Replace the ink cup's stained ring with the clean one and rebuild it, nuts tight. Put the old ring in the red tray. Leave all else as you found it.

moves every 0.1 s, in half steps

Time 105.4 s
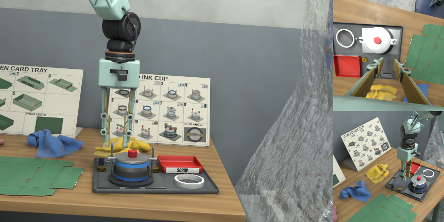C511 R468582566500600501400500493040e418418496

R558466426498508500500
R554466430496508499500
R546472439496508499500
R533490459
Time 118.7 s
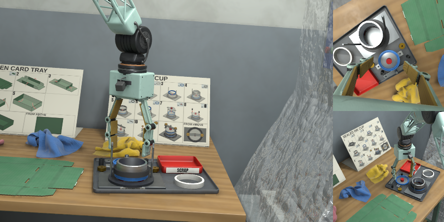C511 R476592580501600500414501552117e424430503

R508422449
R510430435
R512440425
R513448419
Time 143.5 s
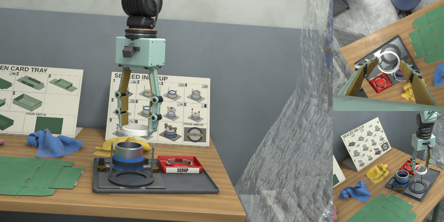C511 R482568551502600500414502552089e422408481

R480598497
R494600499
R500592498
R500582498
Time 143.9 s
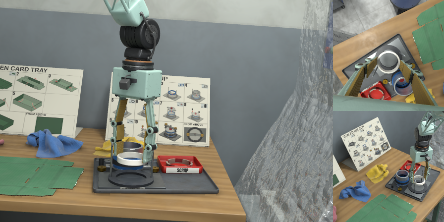C511 R481590550500600498414501552089e428418489

R500560498
R500538500
R500514500
hold
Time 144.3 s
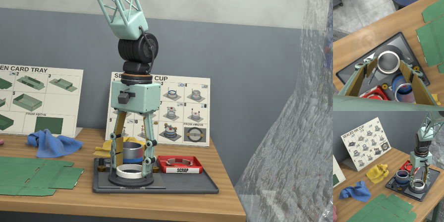C511 R481597550500600499414501552089e431423492

hold
R498506500
R498512500
R500516500
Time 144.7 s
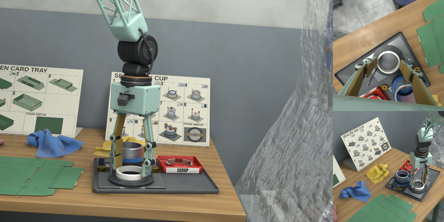C511 R481599550500600499414501552089e431424492

R500514500
R500514500
R500512500
hold
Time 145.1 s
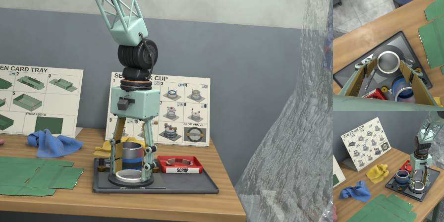C511 R481601550500600499414500552089e432426493

hold
R500500500
R500500500500500500500
hold
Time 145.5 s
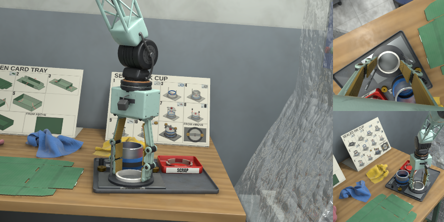C511 R481601550500600499414500552089e432426493

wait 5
R500500500500500500512
hold
hold
hold
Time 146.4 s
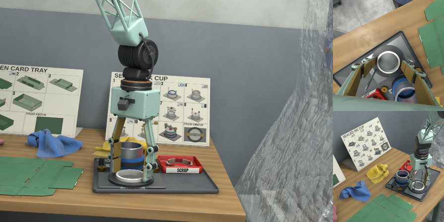C511 R481601550500600499414500552101e432426493

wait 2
R500498500
R500488500
R500470500500500498510
R500446500
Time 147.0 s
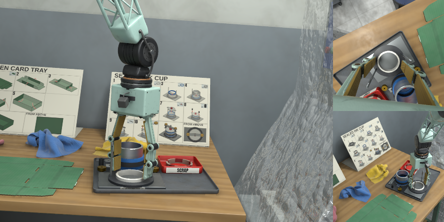C511 R481598550500600500414501552101e431424492

R500426500
R500412500
R499406506
R496410524
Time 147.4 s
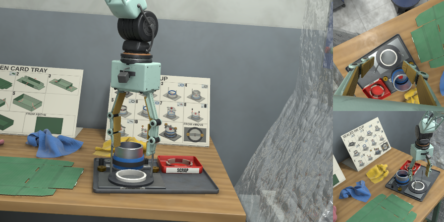C511 R480580551501600500414501552111e425413485

R493424545
R489456571
R486488591498500502500
R485516597
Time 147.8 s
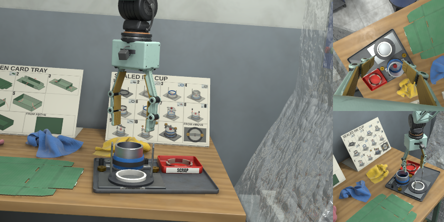C511 R479568562501600500414501552111e421414489

R486534591
R489552569
R494562548
R498554524
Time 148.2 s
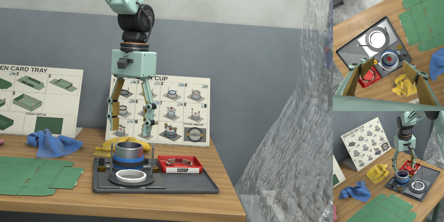C511 R476576579500600497414501552111e422426502

R498538510
R498518502
R498506500
hold
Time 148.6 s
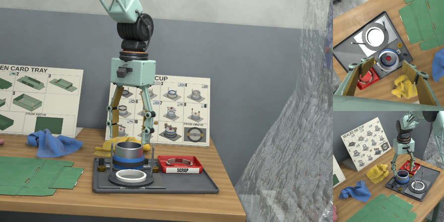C511 R476583581500600499414501552111e422429503

hold
R502518500
R502534500502500500500
R500552500
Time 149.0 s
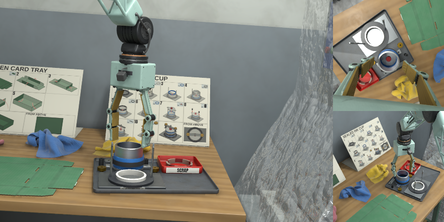C511 R476585581500600499414501552111e423430504

R500554500
R500546500
R500530500
R498510500
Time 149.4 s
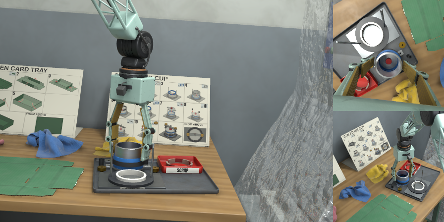C511 R476596581500600500414500552111e425436507

hold
hold
R500500500500500500479
hold
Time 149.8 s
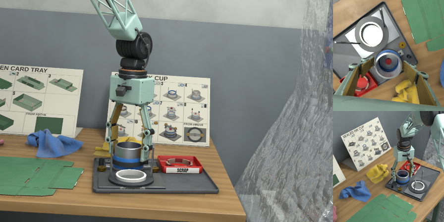C511 R476597581500600500414500552110e425435507

hold
hold
hold
hold
R500500500500500500490
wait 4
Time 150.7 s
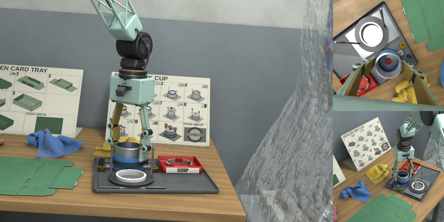C511 R476597581500600500414500552097e425436507

hold
hold
hold
R500486500
R500468498
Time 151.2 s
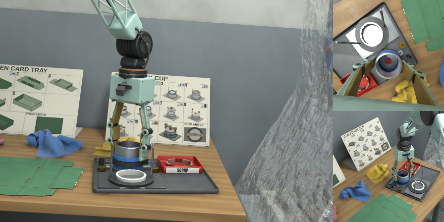C511 R476595581500600500414500552097e425435507

R502442490
R503424478
R507416459
R511420441
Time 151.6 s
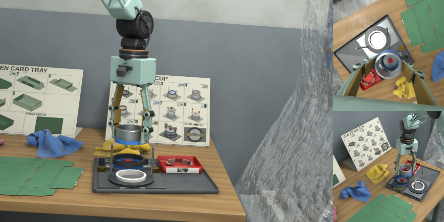C511 R477579575501600501414500552097e422424499

R512434425
R514448415
R514480411
R514514415
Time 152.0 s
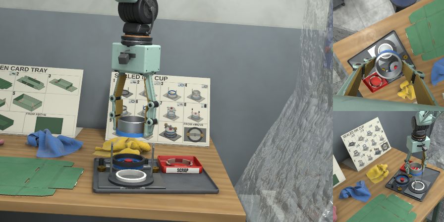C511 R480571556501600502414500552097e422411486

R509558443
R504586472
R503596492
R502586498
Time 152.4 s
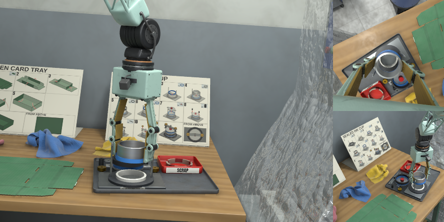C511 R481587551499600499414500552097e428418488

R500560500
R498538500
R498516500
hold
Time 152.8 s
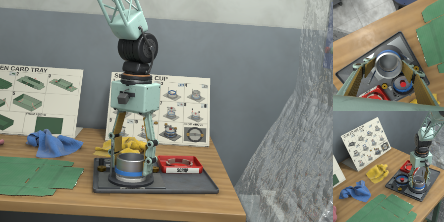C511 R481597551500600500414500552097e431423491

hold
hold
R500504498
R500510498
R500512500
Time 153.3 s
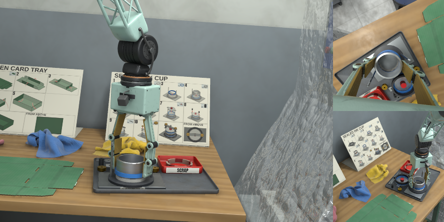C511 R481598550500600500414500552097e431424492

R500510500
R500510500
R500510500
hold
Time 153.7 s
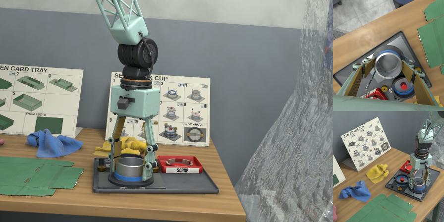C511 R481600550500600500414500552097e432425493

hold
R500498500
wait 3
R500500500500500500513
hold
hold
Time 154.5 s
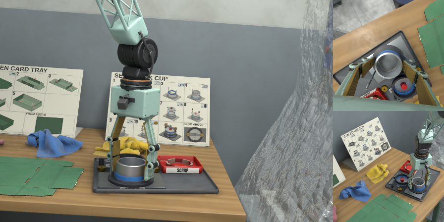C511 R481600550500600500414500552110e432425493

hold
R500496500
R500484500
R500464500500500500508
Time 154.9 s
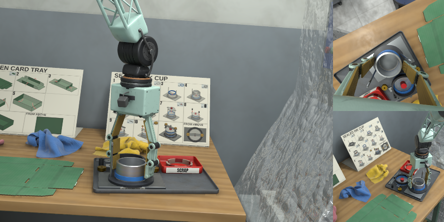C511 R481598550500600500414500552110e431424492

R500438500
R500418500
R500404502
R498408514
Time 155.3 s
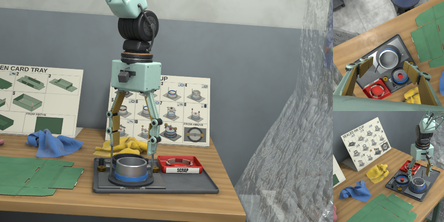C511 R480579551501600501414500552118e426414486

R494424540
R491454567
R488502585
R486540589
